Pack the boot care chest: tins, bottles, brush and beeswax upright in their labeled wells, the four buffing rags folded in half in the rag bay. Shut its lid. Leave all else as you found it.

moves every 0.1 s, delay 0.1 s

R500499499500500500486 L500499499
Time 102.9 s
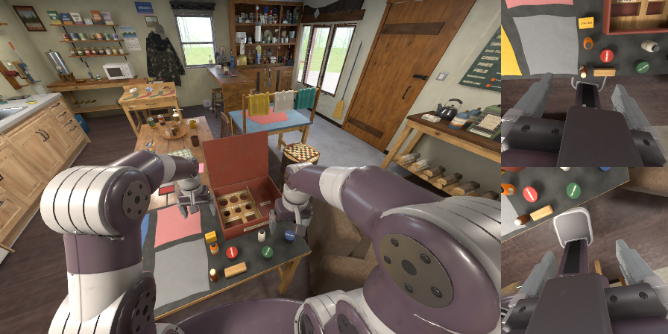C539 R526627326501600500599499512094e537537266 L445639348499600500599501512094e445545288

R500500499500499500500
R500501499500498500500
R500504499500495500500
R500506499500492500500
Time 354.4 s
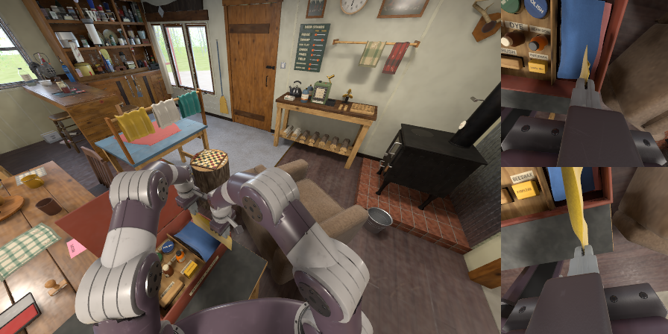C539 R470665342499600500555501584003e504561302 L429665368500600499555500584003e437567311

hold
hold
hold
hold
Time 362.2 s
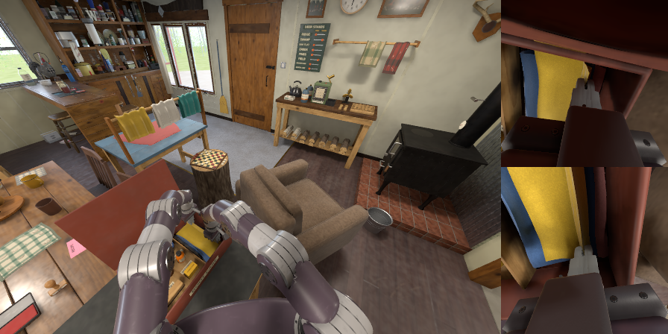C539 R453713360501600500550500587003e486609321 L410713385490599505549500587003e428612329

hold
hold
R502497501 L502497501
R503495502501500501500 L503495502500501499500
R504495503 L503494503
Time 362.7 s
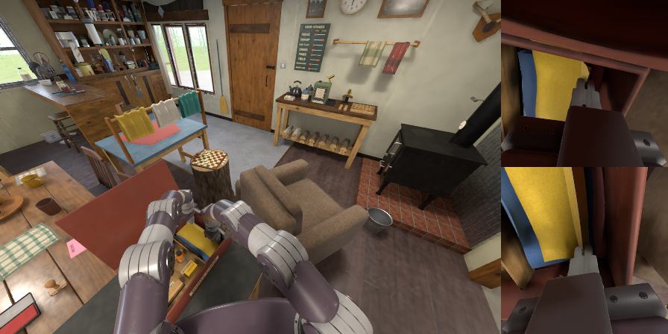C539 R453712361500600500550500587003e487608321 L410712386491599505550500587003e428612329

R504495503 L503495502
hold
hold
R501499499 L501498499
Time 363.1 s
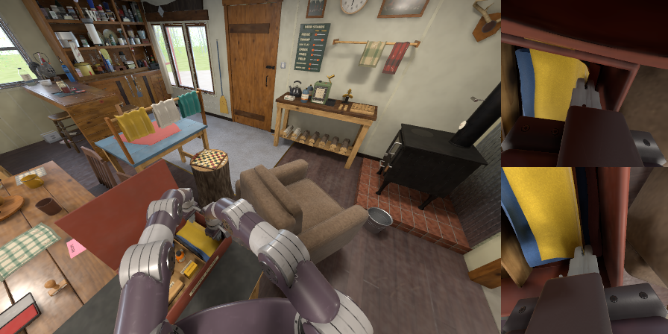C539 R454711362500600501550500587003e487607322 L411711387491600505550500587003e429612329

hold
R501499499500500500518 L501498499500500500517
hold
hold
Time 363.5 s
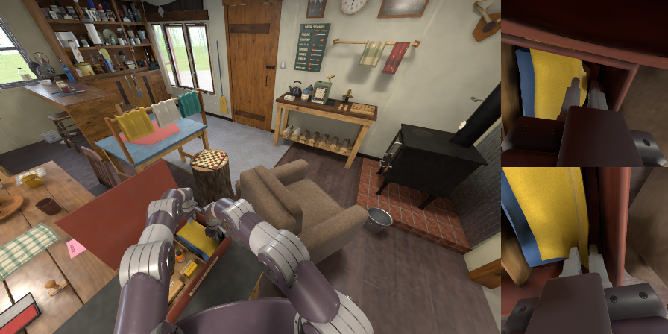C539 R454711362500600500550500587021e487607322 L411711387492600505550500587020e429612329

hold
L501499499
hold
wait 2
R501496499 L501496499
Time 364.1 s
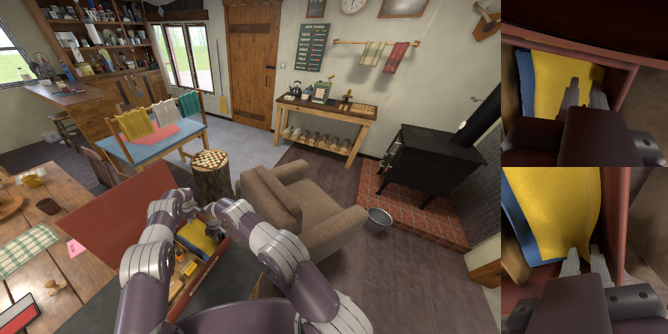C539 R454711362500600500550500587021e487607322 L411711387492600505550500587020e429612329

R501492499 L501492499
R501486499 L501485499
R502480498 L501479498
R504473494 L503473494499500499500
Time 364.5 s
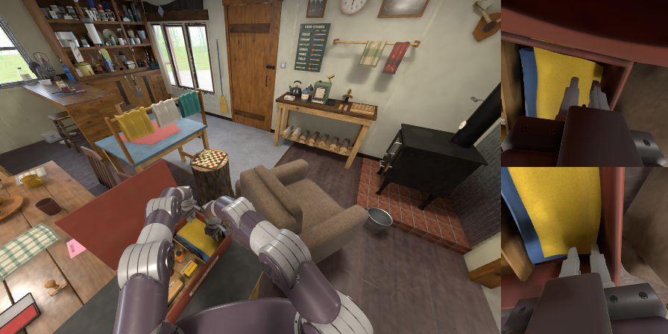C539 R454706362500600501550500587021e488603321 L411706387492600505550500586020e429607328

R506469490 L505469489
R509469484 L508469484499499498500
R511471480 L511470480498499498500
R511472479 L511471478498500497500
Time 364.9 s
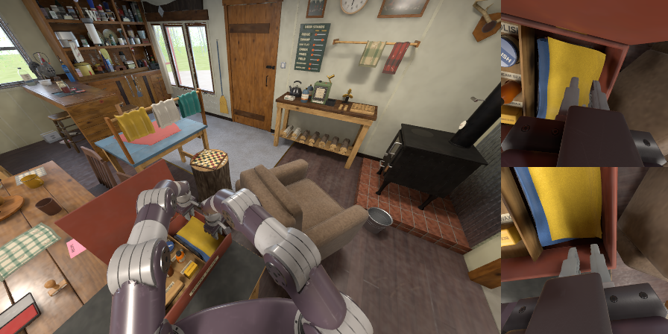C539 R457694356499600501550499587021e490589317 L414694381494600504550500587020e430593325

R511472479 L511472477498500497500
R511472479 L511472478498500497500
R511474479 L512473478498500497500
R509477482 L510477481498500498500
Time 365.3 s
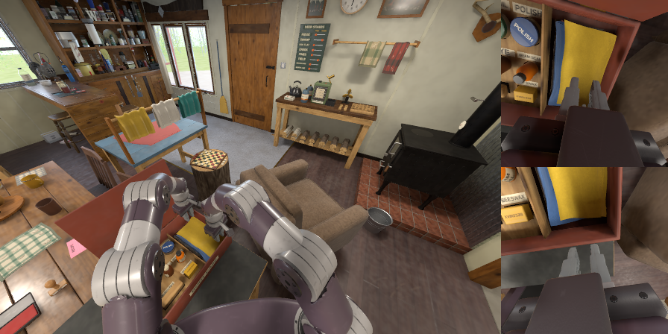C539 R461682348499600501550499587021e494576310 L418682372498600502550499587020e431580319

R508482485 L508482485498500498500
R506488490 L506487490
R503492494 L504492494
L502496497
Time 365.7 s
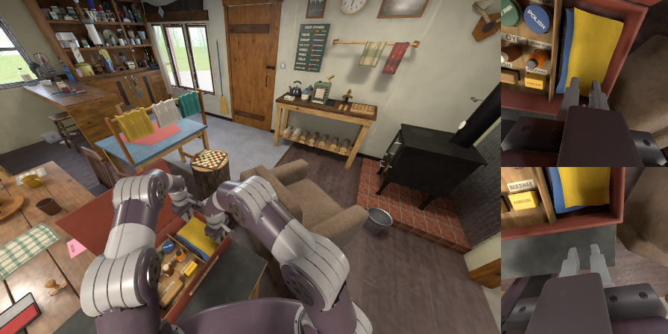C539 R463677344500600501550499587021e496570307 L420677368500600501550500587020e432574316

hold
hold
hold
B497502501
B490509504
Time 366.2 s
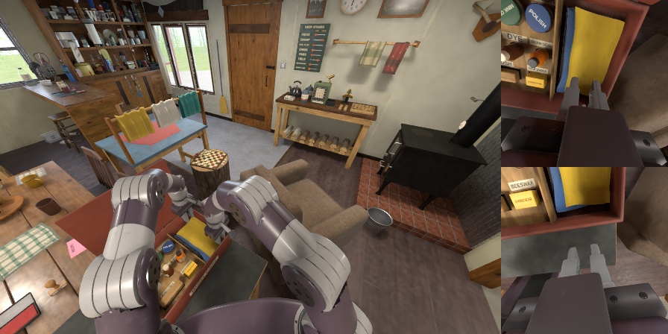C539 R462677344500600500550500587021e496570306 L420677368500600500550500587020e431574315

B480519509
B469529514
L496498495500500499500 B461536518
B456540520
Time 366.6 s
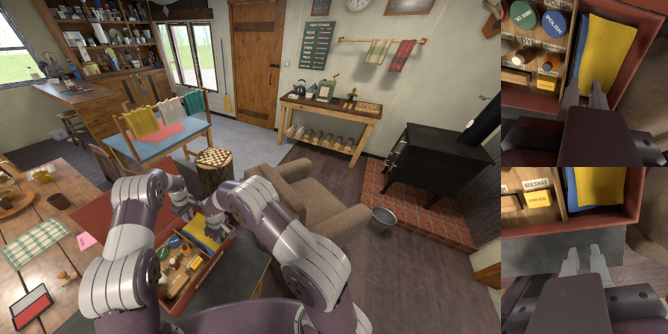C540 R462677342499600500550500587021e493570302 L419677366500600500550500587020e428574310

B455541520
B456540519
B461536517
B468529515
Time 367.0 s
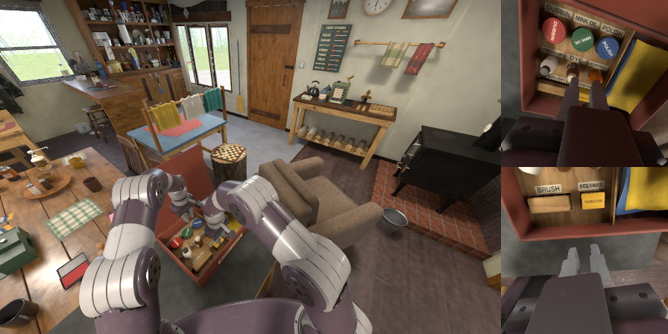C539 R463676344500600501550499587021e495570306 L420676368501600500550500587020e430575314

B478520510
B489510505
R504500502
hold
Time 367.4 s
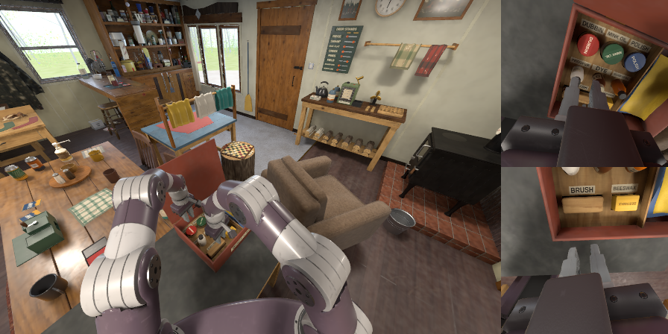C539 R464676345500600501550499587021e498570309 L421676369501600500550500587020e433575318

R502500501499501500500 L502500501
R499499498
hold
hold
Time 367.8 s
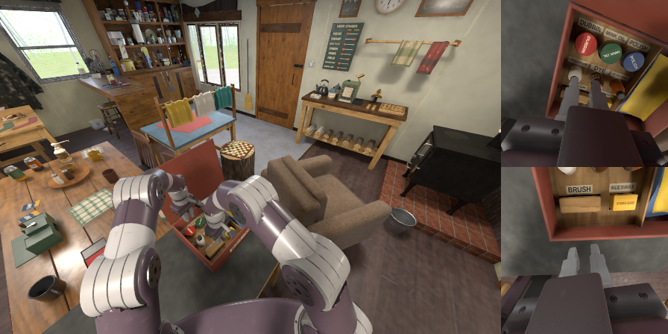C539 R462677343500600500550500586021e496570306 L420677368500600499550500587020e431574315

hold
hold
hold
hold
